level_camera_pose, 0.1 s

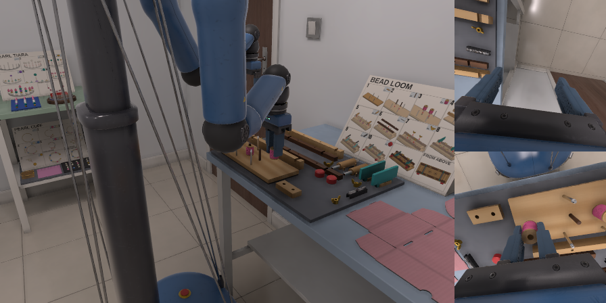R 136 415 983, 0 100 -1, -50 1 87, 26. L 87 330 1428, 0 100 0, -51 0 86, 94. Base. Camera 515, -1 39 92, 100 2 0
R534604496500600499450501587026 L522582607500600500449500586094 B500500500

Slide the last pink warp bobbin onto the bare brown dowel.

R529602507500600500450500587000
